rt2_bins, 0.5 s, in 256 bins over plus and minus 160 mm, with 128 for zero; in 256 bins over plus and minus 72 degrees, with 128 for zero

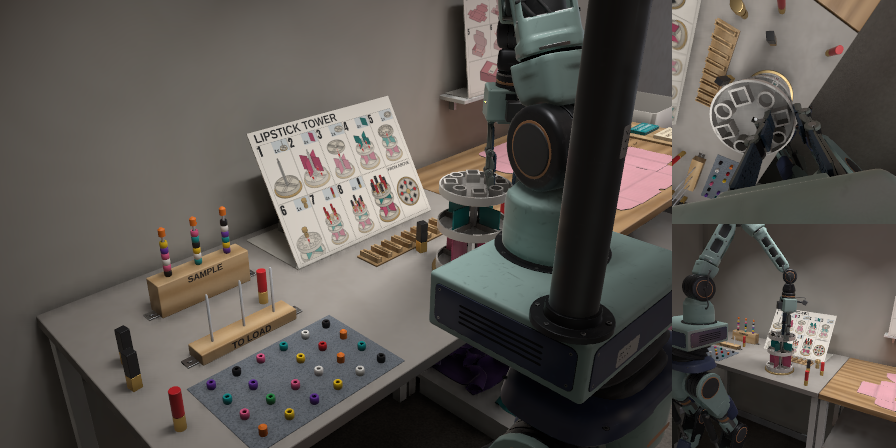R 306 -283 940, 1 1 -100, -71 -71 -1, 34. Base. Camera -368 711 1408, 69 -58 -43, -65 -76 -3

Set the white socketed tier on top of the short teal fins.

0 127 128 118 128 128 128 253 128 128 128
